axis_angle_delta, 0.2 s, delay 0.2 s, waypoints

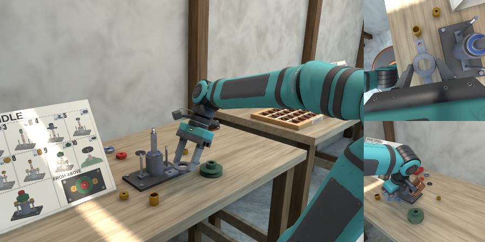R 364 79 84, -7 45 -89, 99 14 0, 58. Base. Camera -325 541 489, 80 -52 -31, -55 -84 0

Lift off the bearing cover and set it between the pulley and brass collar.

position: -0.8 -0.3 -6.2; rotation: -0.88 -0.36 0.33 0.5; gripper: 4.8
base: -0.1 0.0 0.0
